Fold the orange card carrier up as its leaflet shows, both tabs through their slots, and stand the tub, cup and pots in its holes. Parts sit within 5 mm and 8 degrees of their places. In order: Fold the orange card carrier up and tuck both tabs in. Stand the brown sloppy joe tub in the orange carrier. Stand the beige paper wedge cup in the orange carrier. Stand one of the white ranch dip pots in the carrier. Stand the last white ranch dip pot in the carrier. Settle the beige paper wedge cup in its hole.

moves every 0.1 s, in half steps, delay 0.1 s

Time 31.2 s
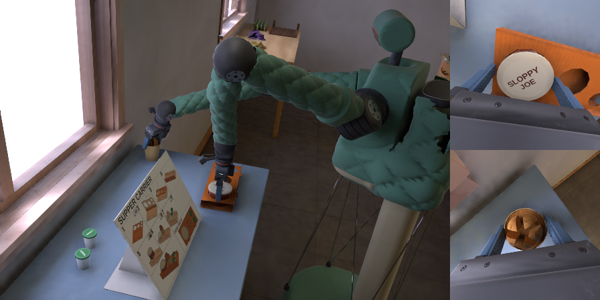C528 R436725668468592524561500579075e570650705 L517731593500600500513500599110e517573519

hold
R504496499500500500493
R504490499500500500504
R504470499 L502488500
R510446498e496492489 L502476500
R535434482 L504462501
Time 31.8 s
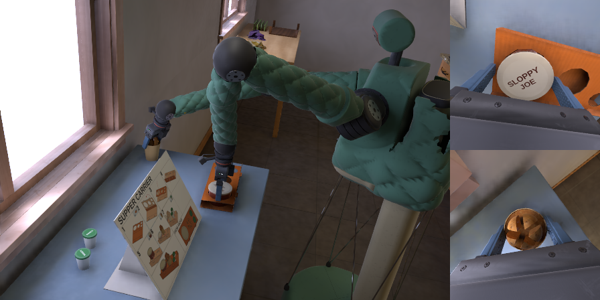C528 R436723668468592524561500579074e569649705 L517730593500600500513500599110e517572518

R564436466 L504450499500502500493e517466505
R584450454 L497430495e531452493
R593466448500500500500 L485412489498504500500e546446476
R595480445 L471402478498508500493e558452455
R596484443 L459400468500510500500e563460442
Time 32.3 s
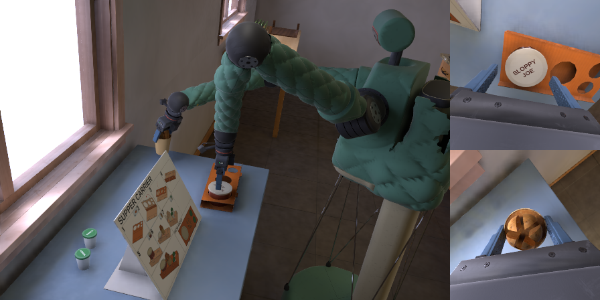C528 R451711660467591524561500580074e573643719 L515716592500600500514500599103e526560514

R598486443 L451398463500510500493
R598486443 L451400461500508500500
R596488443 L449402462498508500493
R599486445500502498500 L447400462498510500500e549496451
R597486447 L445406461498510500500e540500459
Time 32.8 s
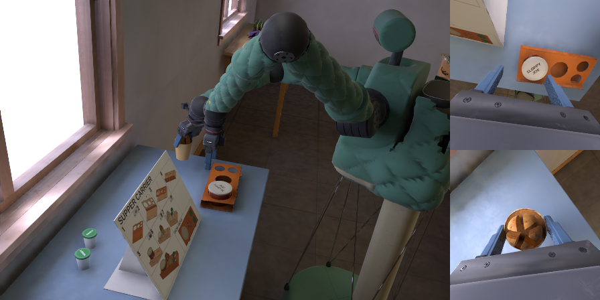C528 R476708645467591525560500580074e576640727 L503691582499600501522499598082e546551497

R599486445 L440408457498510500500e535506462
R598486443 L434420450498510500500e522514467
R598486443e496512489 L427432446500510500500e510520471
R596488443 L418446440500510500500
R593492446 L413462436498510500500
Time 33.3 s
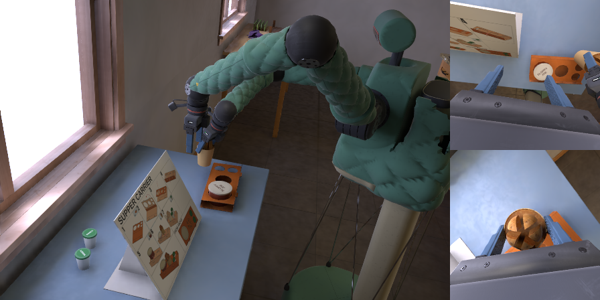C528 R500705631468591525561500579074e577640729 L486670571500600500531500595082e558550486

R582496452 L411478435498508500500e473542487
R569502461 L408488433498508500500e466544493
R548512474 L410494433498510500500e462548494
R528520486 L410496433498510502500e458552495
R513516495 L408502431498510502500e454556497
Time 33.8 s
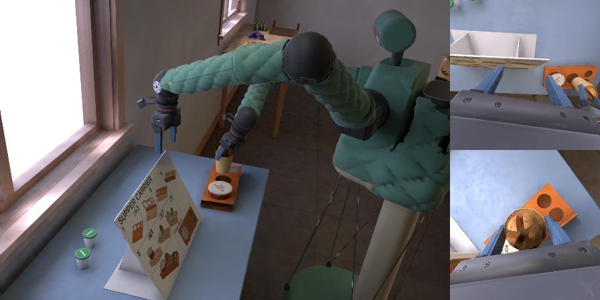C528 R518705620468591525561500579074e576642726 L463664554501600500539500592082e555559481

R506504499 L410508433498508502500e449558502
L413522435500508502500e444564506
L417534438500510502500e440568508
L425552442498510502500e437574513
L429566445498510502500e436576517
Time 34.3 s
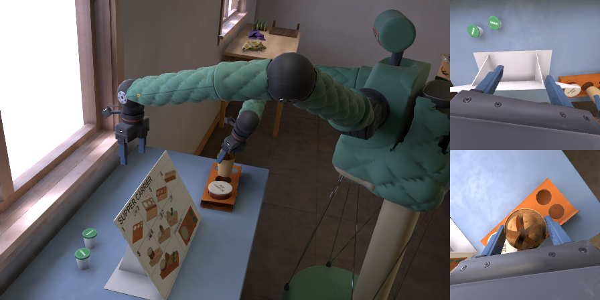C528 R519708620468592525561500579074e576643726 L439669537500600501547499589082e546572480

L437578452498510502500e437576521
L444584457498510502500e436574526
L451588461500508502500e439570529
L456582466500508502500
L460580467498508502500e437546550
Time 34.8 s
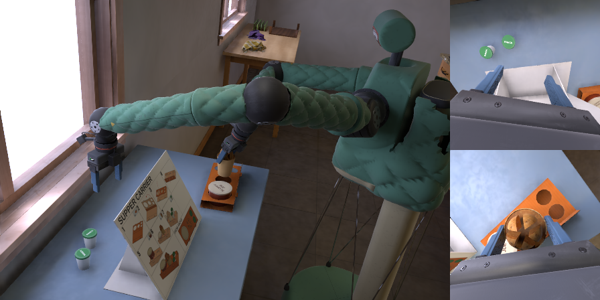C528 R519708620468592525561500579074e576643726 L422689524500600500554500584082e535587483

L461580469498508502500e434530567
L464576473500508502500e434528573
L469576478500508502500e440542564
L478566484498506502500
L492552489498504502500
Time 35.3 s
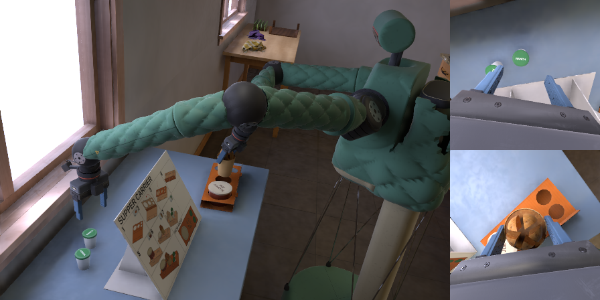C528 R519708620468592525561500579074e576643726 L412710516501600500560499580082e523595493

L502534498
L506514501500502502500
hold
hold
hold
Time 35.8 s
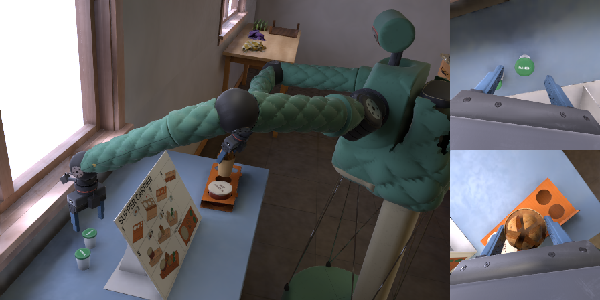C528 R519708620468591525561500579074e576643726 L410719515500600500562500579082e520599495

R504516501
R504534499 L504496499500500500493
R504548499 L504512499
R502548500 L506528499
R504546501e502538489 L506538499500500500493
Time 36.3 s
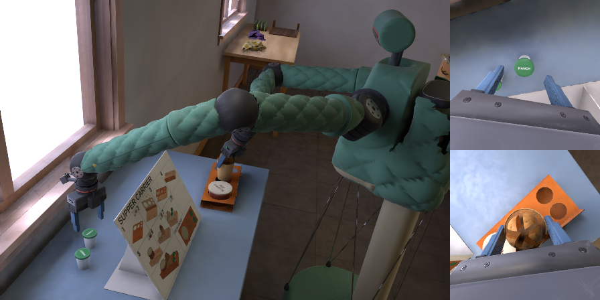C528 R520714620468591525561500579074e576646725 L410721515500600500562500579075e520600496

R504538501 L504536499
R504528499 L504530499
R504520499 L506520499
L506508499
hold
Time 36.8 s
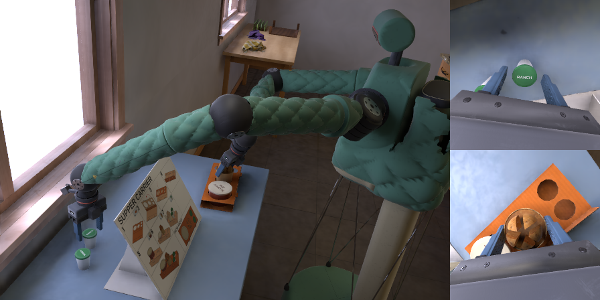C528 R520724620468591525561500579074e577652724 L410731515500600500562500579068e517605498

hold
R502496502
R502498502500500500515 L504494501500500500493
hold
R502496500
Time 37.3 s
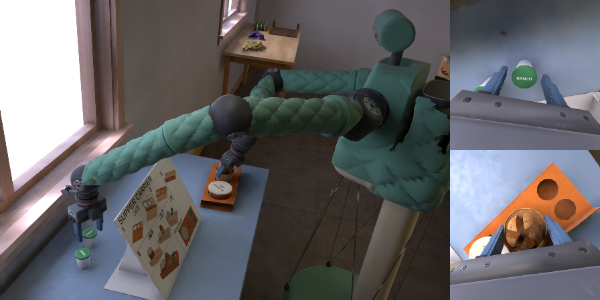C528 R520725620468592525561500579074e577652724 L410731515500600500562500579067e517605498

L506492499500500500493
hold
L506492499500500500493
hold
L504494499498500500493
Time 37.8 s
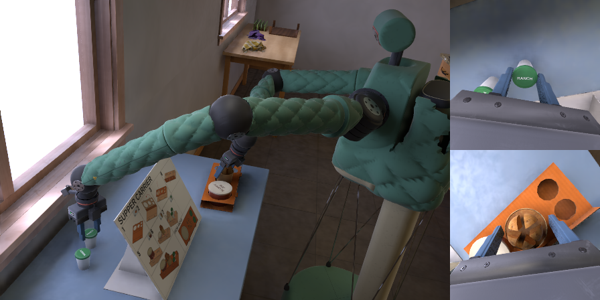C528 R520724620468592525561500579089e577652724 L410731515500600500562500578047e517605498

hold
L504494501500500500493
R502494500 L504490501500500500504
R504474499 L504466499
R504448499 L504434499e503484505
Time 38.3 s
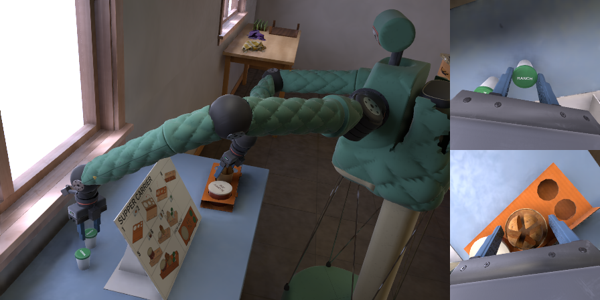C528 R520724620468592525561500579089e577652724 L410731515500600500562500578046e517605498

R504418501 L506400501e508472498
R505404505 L509382502e512464498
R510406520498498498500 L510376508500498500500e512460499
R516422539497494495500 L516382519e511460502
R525448568494492489500 L531408549e508460509
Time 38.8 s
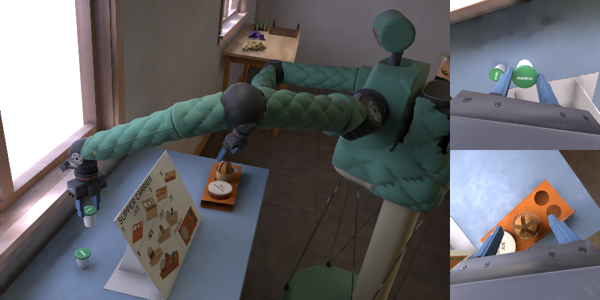C528 R521704622469592524560500580089e577643728 L410706516499600500562500579046e523595493

R533466587493488487521 L547436578e503460516
R538476602493486485500 L557462596e497464523
R540480602493486485500 L560480602e492470528
R540482602492488483500 L563492603e485474536
R539484600493488485500 L563496603e483476538
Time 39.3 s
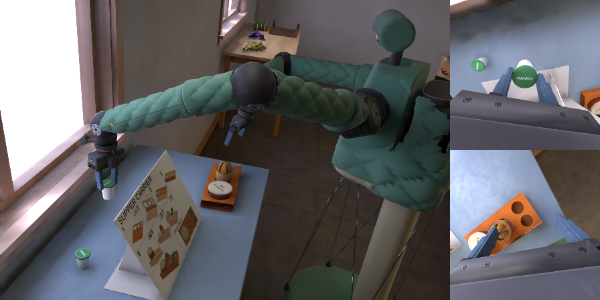C528 R529696645478596514551499586110e590639751 L422694538500600499561501579046e528582493

R541484600493486485500 L560496602e480476543
R542484602493486485500 L561496604e479476547
R542482602492486483500 L561494606e477476554
R539484600493488485500 L561494604e475478556
R537484597493488485500 L561496604e474478561
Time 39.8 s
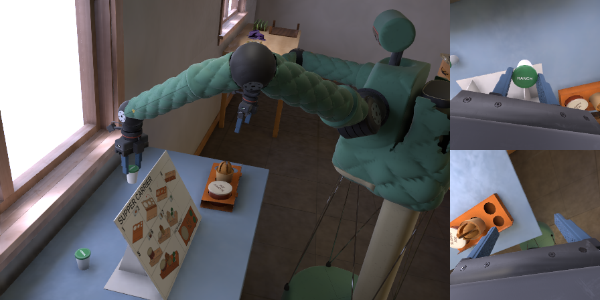C528 R539693671490599506540499592110e611638773 L437694564500600500561501579046e527572502

R535484589493488487500 L562498601e472480563
R530486575494490489500 L562496601e473480567
R527488562496492491500 L564494601e474478573
R518494535 L568496600e477480574
R507494513500498498500 L571496597e479478574
